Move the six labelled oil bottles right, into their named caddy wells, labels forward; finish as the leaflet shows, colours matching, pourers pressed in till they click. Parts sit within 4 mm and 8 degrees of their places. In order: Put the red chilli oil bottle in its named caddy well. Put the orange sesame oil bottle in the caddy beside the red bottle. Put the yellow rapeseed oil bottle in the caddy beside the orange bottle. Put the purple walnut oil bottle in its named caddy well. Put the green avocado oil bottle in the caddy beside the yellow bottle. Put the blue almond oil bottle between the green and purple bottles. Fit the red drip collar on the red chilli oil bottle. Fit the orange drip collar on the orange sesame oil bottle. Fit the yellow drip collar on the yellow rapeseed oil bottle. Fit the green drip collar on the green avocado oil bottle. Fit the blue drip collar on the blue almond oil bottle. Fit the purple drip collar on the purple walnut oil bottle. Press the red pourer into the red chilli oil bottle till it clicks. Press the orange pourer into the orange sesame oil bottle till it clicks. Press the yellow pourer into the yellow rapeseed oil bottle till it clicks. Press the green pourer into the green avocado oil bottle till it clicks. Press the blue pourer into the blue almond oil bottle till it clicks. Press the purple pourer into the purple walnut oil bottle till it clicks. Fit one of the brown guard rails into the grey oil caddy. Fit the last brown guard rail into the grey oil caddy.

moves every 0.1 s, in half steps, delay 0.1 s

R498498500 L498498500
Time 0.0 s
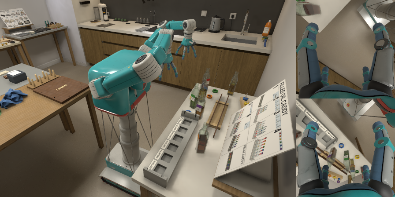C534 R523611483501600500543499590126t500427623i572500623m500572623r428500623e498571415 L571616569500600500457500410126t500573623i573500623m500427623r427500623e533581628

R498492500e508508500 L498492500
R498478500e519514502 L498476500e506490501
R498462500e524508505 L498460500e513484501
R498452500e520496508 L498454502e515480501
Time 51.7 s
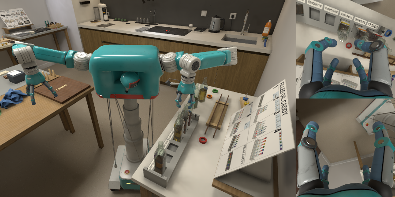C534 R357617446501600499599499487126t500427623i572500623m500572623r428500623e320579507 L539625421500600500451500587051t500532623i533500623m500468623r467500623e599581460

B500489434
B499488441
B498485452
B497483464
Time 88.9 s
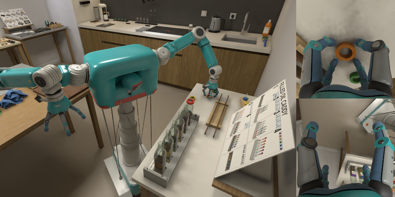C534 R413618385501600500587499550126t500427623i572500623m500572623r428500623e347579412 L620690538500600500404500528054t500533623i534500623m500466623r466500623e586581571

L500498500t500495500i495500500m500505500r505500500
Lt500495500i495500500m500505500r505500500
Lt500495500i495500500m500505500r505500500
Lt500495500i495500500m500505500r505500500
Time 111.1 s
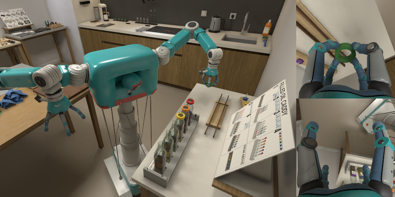C534 R413618385501600500587499550126t500427623i572500623m500572623r428500623e347579412 L601646509501600500411501545037t500524623i525500623m500474623r475500623e580574576

L431456406500532503500
L431458406500532500500
L430460405500530500500
L429462403500530500500e547514397
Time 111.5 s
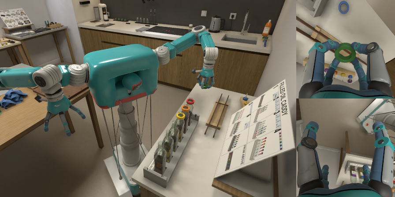C534 R413618385501600500587499550126t500427623i572500623m500572623r428500623e347579412 L586637488500600500423500564037t500524623i525500623m500474623r475500623e592579560

L429466403500530500500e539508386
L429470403500530500500e528508376
L430474402500530500500e516508371
L429478400498530501500e502506367
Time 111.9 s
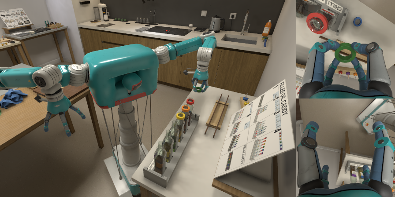C534 R413618385501600500587499550126t500427623i572500623m500572623r428500623e346579412 L570631466500600501440500580037t500524623i525500623m500474623r475500623e598580533

L428484399498530501500e489506367
L428490399499530498500e478504371
L426494400499528498500e466504376
L427498397498526501500e454508377
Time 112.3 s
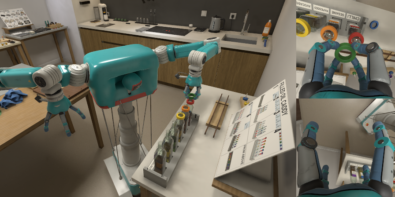C534 R413618385501600500587499550126t500427623i572500623m500572623r428500623e347579412 L554629444501600500459500591037t500524623i525500623m500474623r475500623e593581504

L428504396498522501500e446508386
L428508396498518501500
L429512398499514498500
L440514407499508498500
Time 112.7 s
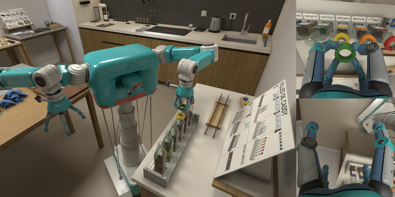C534 R413618385501600500587499550126t500427623i572500623m500572623r428500623e346579412 L539631421500600501472499596037t500524623i525500623m500474623r475500623e579583480

L452514423498504501500
L470510447m501515495
L482504468497502500500m501515495
L491500486m501515495r514500495
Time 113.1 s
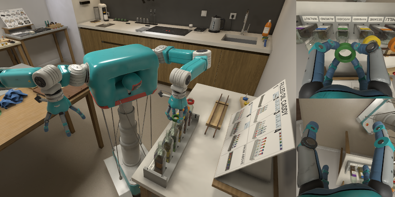C534 R413618385501600500587499550126t500427623i572500623m500572623r428500623e347579412 L531634408500600501474499597037t500524623i525500623m500474623r475500623e569586470

Lm501515494
Lm501515494
Lm501515494
Lm501515494
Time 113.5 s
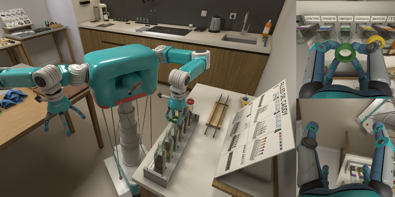C534 R413618385501600500587499550126t500427623i572500623m500572623r428500623e347579412 L531634407500600500475500597037t500524623i525500623m500474623r475500623e569586469

Lm501515494
Lm502515494
Lm502515494
Lm502515494
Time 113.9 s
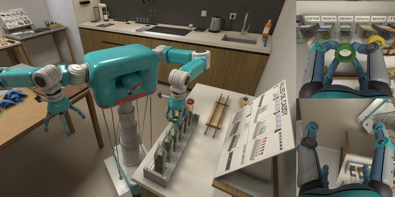C534 R413618385501600500587499550126t500427623i572500623m500572623r428500623e347579412 L531634407500600500475500597037t500524623i525500623m500474623r475500623e569586469

Lm502515494
Lm502515494
Lm502515494
L498498504m502515494
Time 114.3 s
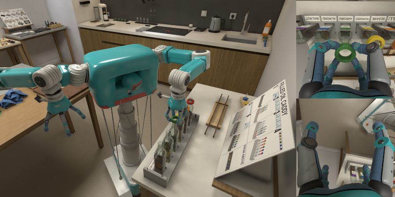C534 R413618385501600500587499550126t500427623i572500623m500572623r428500623e347579412 L531634407500600500475500597037t500524623i525500623m500474623r475500623e569586469

L497500505m502515494
L497504505m502515494
L497508503m502515494
L498514501m502515494
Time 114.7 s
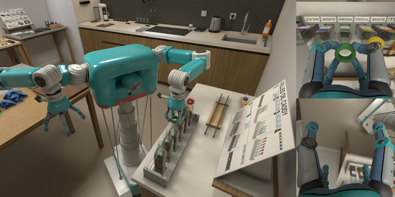C534 R413618385501600500587499550126t500427623i572500623m500572623r428500623e347579412 L531636408500600500475500597037t500524623i525500623m500474623r475500623e569586470

L498522501m502515494
L498526501m502515494
L500526503m502515494
L500522503m502515494
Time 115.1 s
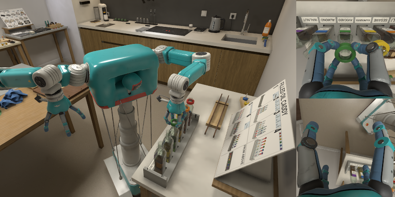C534 R413618385501600500587499550126t500427623i572500623m500572623r428500623e347579412 L531641408500600500475500597037t500524623i525500623m500474623r475500623e569589469

L498516501m502515494
L498508501m502515494
Lm502515494
Lm502515494
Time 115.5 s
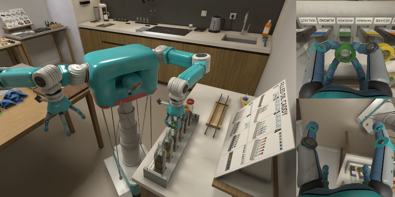C534 R413618385501600500587499550126t500427623i572500623m500572623r428500623e347579412 L531644408500600500475500597037t500524623i525500623m500474623r475500623e570591469

Lm502515494
Lm502515494
Lt500495498i492500498m501508498r507500498
L501496502t500499500i499500500m500501500r501500500
